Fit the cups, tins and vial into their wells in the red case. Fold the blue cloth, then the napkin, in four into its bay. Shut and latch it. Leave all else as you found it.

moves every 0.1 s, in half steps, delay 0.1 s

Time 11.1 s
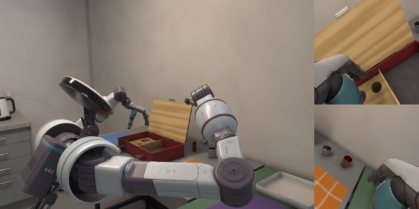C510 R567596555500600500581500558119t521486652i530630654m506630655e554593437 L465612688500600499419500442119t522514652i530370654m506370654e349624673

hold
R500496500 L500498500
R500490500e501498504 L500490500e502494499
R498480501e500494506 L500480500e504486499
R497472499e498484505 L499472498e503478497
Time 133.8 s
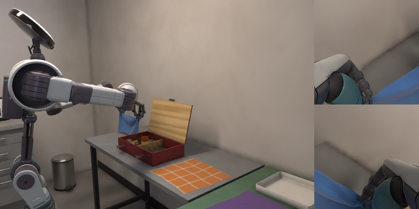C510 R460612756500600500580500560000t521554650i530565653m506567653e451557624 L421613807500600500420500439000t522450652i529432654m506434652e299586745

hold
hold
hold
hold
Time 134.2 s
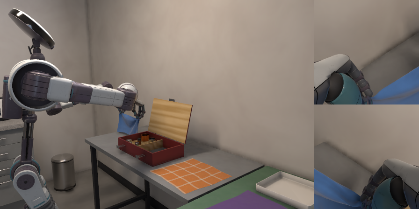C510 R460612756500600500580500560000t521554650i530565653m506567653e451557624 L421613807500600500420500439000t522450652i529432654m506434652e299586745

hold
hold
hold
hold
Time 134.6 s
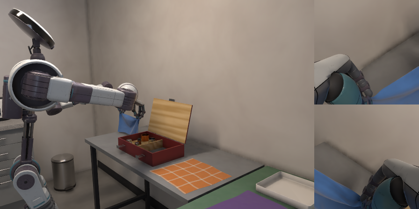C510 R460612756500600500580500560000t521554650i530565653m506567653e451557624 L421613807500600500420500439000t522450652i529432654m506434652e299586745

hold
hold
hold
hold
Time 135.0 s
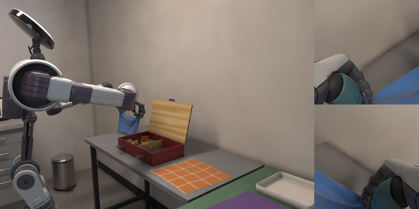C510 R460612756500600500580500560000t521554650i530565653m506567653e451557624 L421613807500600500420500439000t522450652i529432654m506434652e299586745

hold
hold
hold
R488520492 L488520490
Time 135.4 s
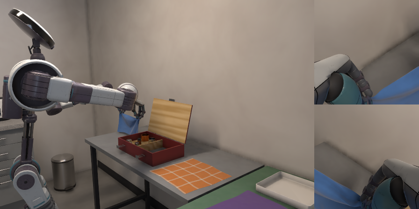C510 R460612756500600500580500560000t521554650i530565653m506567653e451557624 L421613807500600500420500439000t522450652i529432654m506434652e299586745

R476540481 L475540480
R463554471 L464556473
R458552469 L461554470
R456556468e504532477 L456556468
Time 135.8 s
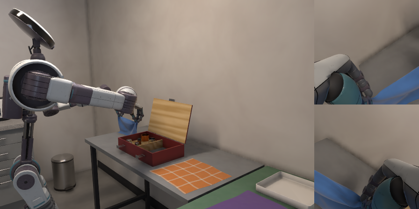C510 R455619752500600500580500560000t521554650i530565653m506567653e452562621 L417621803500600500421500439000t522450652i529432654m506434652e293588743

R455558466e505530479 L455558466
R455556466 L457556465
R454556464 L454556464
R454556464 L455556466
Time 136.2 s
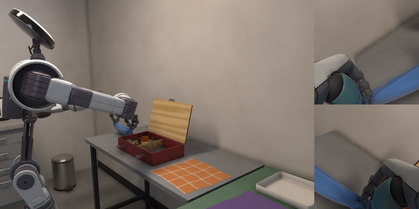C510 R445632745500600500580500560000t521554650i530565653m506567653e453569616 L407633796500600500421500439000t522450652i529432654m506434652e280590738

R453554467 L455556466
R456550468e496528484 L457552465
R460544468e498522484 L458544469
R463538469e494526485 L463538471
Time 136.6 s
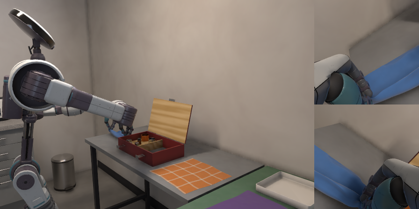C510 R435643737500600500580500560000t521554650i530565653m506567653e452577612 L397645788500600500421500439000t522450652i529432654m506434652e269592732

R464534473e487540482 L466532472
R468526478e481550479 L469526475
R473520480e485540484 L473520480
R485512489 L485514489
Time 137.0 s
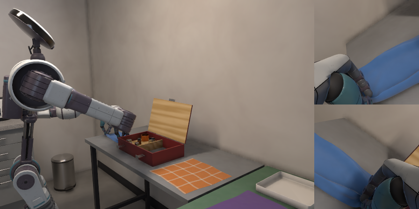C510 R428650731500600500580500560000t521554650i531565653m506567653e449586608 L390651782500600500421500439000t522450652i529432654m506434652e261593727

L497504497
hold
hold
hold
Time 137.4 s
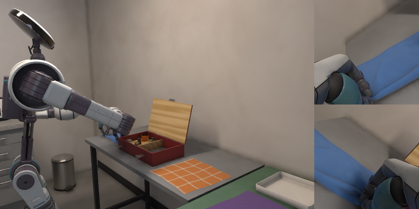C510 R426652730500600500580500560000t521554650i531565653m506567653e449588607 L388653781500600500421500439000t522450652i529432654m506434652e259594725

hold
hold
Rt502510496i499492497m500497498 Lt502486495i500510496m500501499
Rt501499500i499501500m500503500 Lt501497499i500502499m500495501
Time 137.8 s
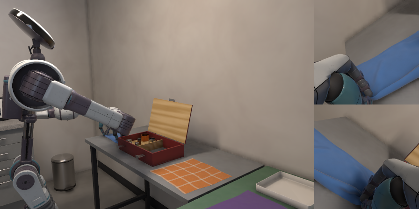C510 R426652730500600500580500560000t521554650i531565653m506567653e449588607 L388653781500600500421500439000t522450652i529432654m506434652e259594725

Rt500487502i500510501m500509501 Lt500509501i500492500m500489502
Rt500483503i500513501m500511501 Lt500513502i500489501m500488502
Ri500511501m500509501 Lt500514502i500489501m500491501
Lt500507501i500495501
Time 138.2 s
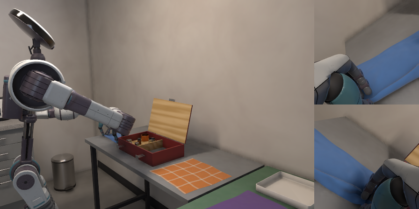C510 R426652730500600500580500560015t521541653i530576654m506577654e449588607 L388653781500600500421500439015t522459653i529424654m506423654e259594725

Lm500499500
hold
R499488498t500498500i500502500m500502500 L500488500500502500500t500502500i500498500m500498500
R499468498500498500500t500497500i500504500m500503500 L499468498t500503500i500497500m500497500
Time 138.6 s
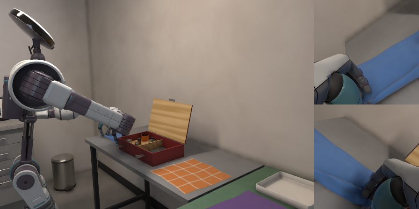C510 R426652730500600500580500560023t521537653i530579654m506580654e449588607 L388653781500600500421500439022t522464653i529421655m506421654e259594725

R499452503500494500500i500503500 L504452499500506500500
R494450507500484500500t500495500i500505500m500505500 L511450496500516500500t500505500i500495500m500495500
R492462512500474500500t500498500i500502500m500502500e519470499 L520460497500526500500t500502500i500498500m500498500
R491482516500468500500t500495500i500505500m500504500e518472497 L525482497498532501500t500504500i500496500m500496500
